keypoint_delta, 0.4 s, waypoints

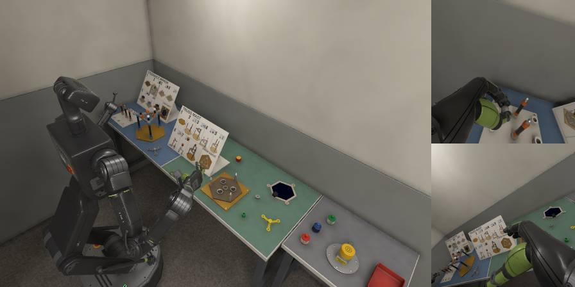R -96 764 770, -48 31 82, 86 0 51, 96, tips 15 -12 123, 21 106 124, 4 106 125, -13 107 122, -28 104 102. L -710 1018 1666, 23 63 74, 96 0 -29, 10, tips 15 -32 125, 23 -54 125, 7 -59 126, -10 -41 61, -21 -40 55. Base. Camera 1141, 3 63 78, 100 -4 0

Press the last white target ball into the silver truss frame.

R500500499501500501501500501t500500500i500500500r500500500 L560454459510499493531498492t499494498i500501500m500504499r500499499l500500500 B500500500
